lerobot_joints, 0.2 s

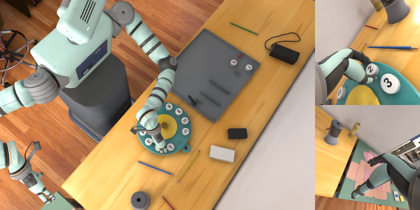R joints 126 141 -95 131 -121 88 -169, 361 -482 262, 1 0 -100, 94 -34 1, 81, tips 13 -10 103, 18 89 104, 3 90 105. L joints 75 16 -58 86 58 -99 92, 559 -83 46, 0 0 -100, -97 24 0, 32, tips 13 -17 104, 20 -61 105, 7 -62 105. Torso joints 157. Base. Camera 718 -310 1198, -23 31 -92, 79 61 1
{"right_j1.pos": 126.1, "right_j2.pos": 141.3, "right_j3.pos": -95.2, "right_j4.pos": 131.1, "right_j5.pos": -121.1, "right_j6.pos": 88.1, "right_j7.pos": -169.4, "right_grip.pos": 100, "right_thumb_x.pos": 12.6, "right_thumb_y.pos": -10.4, "right_thumb_z.pos": 103.3, "right_index_x.pos": 17.8, "right_index_y.pos": 89.0, "right_index_z.pos": 104.3, "right_middle_x.pos": 3.4, "right_middle_y.pos": 89.6, "right_middle_z.pos": 105.3, "left_j1.pos": 75.5, "left_j2.pos": 15.9, "left_j3.pos": -57.5, "left_j4.pos": 86.1, "left_j5.pos": 58.2, "left_j6.pos": -99.1, "left_j7.pos": 91.7, "left_grip.pos": 40, "left_thumb_x.pos": 12.9, "left_thumb_y.pos": -16.9, "left_thumb_z.pos": 103.8, "left_index_x.pos": 20.4, "left_index_y.pos": -61.5, "left_index_z.pos": 105.1, "left_middle_x.pos": 7.3, "left_middle_y.pos": -62.3, "left_middle_z.pos": 105.0, "t1.pos": 157.3, "forward.pos": 0.0, "left.pos": 0.0, "turn_left.pos": 0.0}

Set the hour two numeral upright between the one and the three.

{"right_j1.pos": 126.1, "right_j2.pos": 141.4, "right_j3.pos": -95.2, "right_j4.pos": 131.1, "right_j5.pos": -121.1, "right_j6.pos": 88.1, "right_j7.pos": -169.3, "right_grip.pos": 100, "right_thumb_x.pos": 12.6, "right_thumb_y.pos": -10.3, "right_thumb_z.pos": 103.3, "right_index_x.pos": 17.8, "right_index_y.pos": 89.0, "right_index_z.pos": 104.3, "right_middle_x.pos": 3.4, "right_middle_y.pos": 89.6, "right_middle_z.pos": 105.3, "left_j1.pos": 76.8, "left_j2.pos": 17.3, "left_j3.pos": -55.2, "left_j4.pos": 88.9, "left_j5.pos": 62.2, "left_j6.pos": -104.0, "left_j7.pos": 93.4, "left_grip.pos": 56, "left_thumb_x.pos": 13.0, "left_thumb_y.pos": -10.5, "left_thumb_z.pos": 103.9, "left_index_x.pos": 19.6, "left_index_y.pos": -68.7, "left_index_z.pos": 105.1, "left_middle_x.pos": 5.9, "left_middle_y.pos": -67.8, "left_middle_z.pos": 105.0, "t1.pos": 157.5, "forward.pos": -0.1, "left.pos": 0.0, "turn_left.pos": 0.0}
